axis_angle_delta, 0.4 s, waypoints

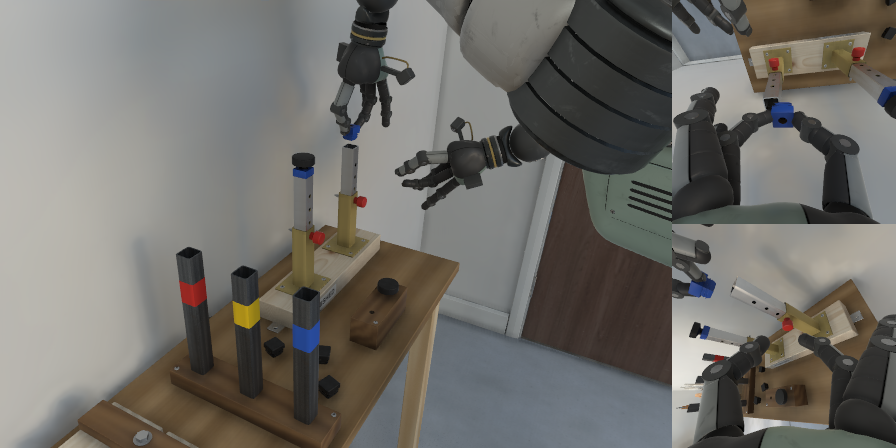R 555 -94 201, 66 65 -38, 25 -66 -71, 33, tips 0 -26 145, 23 101 130, 0 24 146, -23 102 130. L 615 2 305, 16 4 -99, -21 98 0, 18, tips 0 17 144, 23 -78 145, 0 -19 146, -23 -78 145. Base. Camera -89 600 587, 69 -56 -47, -62 -79 3

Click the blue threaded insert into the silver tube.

right position: 0.0 0.0 0.0; gripper: 3.3; thumb: 0.0 0.0 0.0; index: 0.0 0.1 -0.1; middle: 0.0 0.1 0.0; ring: 0.0 0.0 0.0
left position: 1.8 -1.5 0.0; rotation: -0.04 -0.70 -0.71 0.8; gripper: 0.3; thumb: 0.0 -3.4 -2.0; index: 0.0 0.0 0.0; middle: 0.0 5.1 -3.8; ring: 0.0 -0.1 0.0
base: 0.0 0.0 0.0
